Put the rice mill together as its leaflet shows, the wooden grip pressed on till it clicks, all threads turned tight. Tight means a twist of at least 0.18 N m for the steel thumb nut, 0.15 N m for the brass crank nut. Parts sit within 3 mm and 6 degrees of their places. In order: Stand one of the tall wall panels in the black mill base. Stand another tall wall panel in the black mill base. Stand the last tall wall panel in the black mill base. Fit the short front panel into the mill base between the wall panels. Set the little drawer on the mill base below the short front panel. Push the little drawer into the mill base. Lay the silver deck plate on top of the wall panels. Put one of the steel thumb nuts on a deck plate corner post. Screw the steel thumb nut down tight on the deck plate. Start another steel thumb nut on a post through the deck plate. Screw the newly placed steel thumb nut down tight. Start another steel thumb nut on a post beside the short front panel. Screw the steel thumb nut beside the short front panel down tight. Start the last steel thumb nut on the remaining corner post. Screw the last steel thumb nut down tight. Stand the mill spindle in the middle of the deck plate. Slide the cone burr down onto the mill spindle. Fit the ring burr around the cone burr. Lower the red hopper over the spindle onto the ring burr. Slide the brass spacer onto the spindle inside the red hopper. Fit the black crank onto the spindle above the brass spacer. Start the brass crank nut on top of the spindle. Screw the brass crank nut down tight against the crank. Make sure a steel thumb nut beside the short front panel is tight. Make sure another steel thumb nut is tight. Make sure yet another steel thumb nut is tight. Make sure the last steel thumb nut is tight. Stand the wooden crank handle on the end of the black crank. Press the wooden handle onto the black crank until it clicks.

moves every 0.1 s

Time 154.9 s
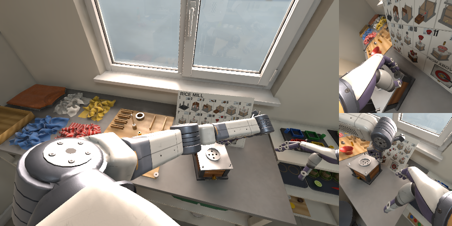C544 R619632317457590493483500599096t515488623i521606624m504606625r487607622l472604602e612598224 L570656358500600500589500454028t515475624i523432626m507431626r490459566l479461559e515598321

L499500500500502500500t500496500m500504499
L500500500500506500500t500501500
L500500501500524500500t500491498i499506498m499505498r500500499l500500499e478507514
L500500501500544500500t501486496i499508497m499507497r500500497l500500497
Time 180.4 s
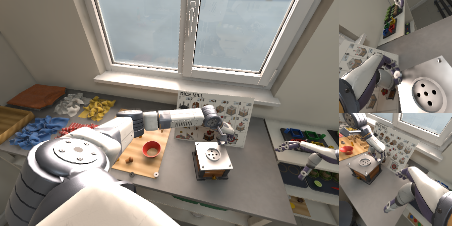C544 R619632317457590493483500599096t515488623i521606624m504606625r487607622l472604602e612598224 L570656358500600500402500482016t519468624i523436625m505439624r490460562l479461556e465600340

L501499499500523500500t500462481i497522491r500500497
L501499498t500467484i498521492m501513493r500500497l500500498
Lt498470487i498520493m501510495l500500498
Lt497471487i498517494m500509495r500499497l500500498
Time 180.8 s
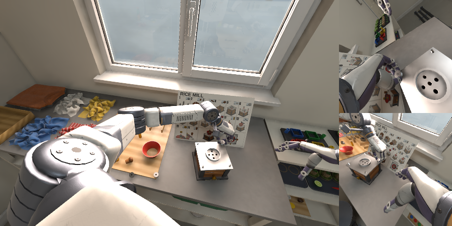C544 R619633317457590493483500599096t515488623i521606624m504606625r487607622l472604602e611598224 L569656359500600500400500502015t519468624i524435625m506441624r490460559l479461554e467598341

Lt496474489i498515495m500507496l500499498
Lt498487496i499508498m500504498r500500499l500499500
L501499497500500500500t501500500i500501500m501500500r500501502l500500501
L501499497500499500500t501502500i500498500m500498500
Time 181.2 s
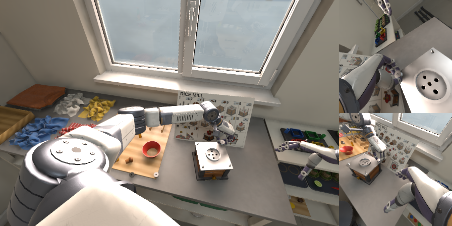C544 R619633317457590493483500599096t515488623i521606624m504606625r487607622l472604602e612598224 L570656359500600500400500501018t519470624i524434626m506440625r491460558l479460553e467599341

L500500497500498500500t500503500i500496500m500496500r500500501
L500500497500491500500t499506500i500494500m500492500r500500502l500500502
L499500499500479500500t498506500i500497500m500492500
L500500500500468500500t497504500
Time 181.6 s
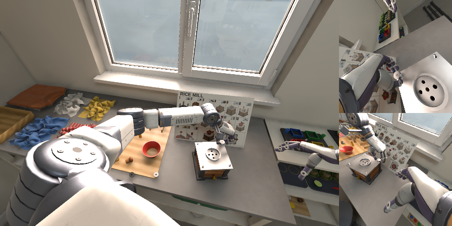C544 R619633317457590493483500599096t515488623i521606624m504606625r487607622l472604602e612598224 L570656358500600500401500484031t517476624i524429626m506431625r491460560l478460555e466599341

L500500501500463500500t498501500i500501500m500498501r500500502l500500502
L501500500500470500500t498499500
L501500500500483500500r500500502
Lr500500502l500500502
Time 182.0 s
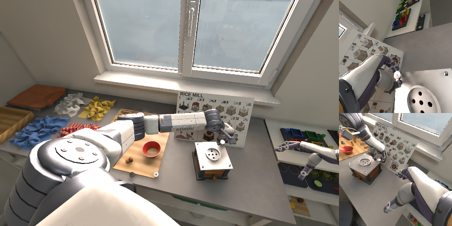C544 R619633317457590493483500599096t515488623i521606624m504606625r487607622l472604602e611598224 L570656358500600500412500452031t515476624i524430626m506430625r491460563l478460556e466604338

L500500500
Lr500500502
Lr500500502l500500501
Ll501501502
Lt500496500i500506500m500505500
L500500500500501500500
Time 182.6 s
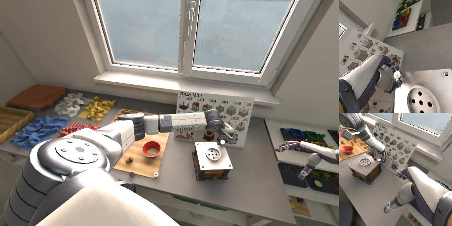C544 R619633317457590493483500599096t515488623i521606624m504606625r487607622l472604602e612598224 L570656358500600500412500453028t515475624i524432626m506431626r491460565l479461559e466604338

L500500500500502500500t500496500i500506500m500506500
L500500500500502500500t500496500i500505500m500505500
L500500500500502500500t500493499i499505499m500503499
L500500500500502500500t502479493i498511496m500509495r499499498l500499498
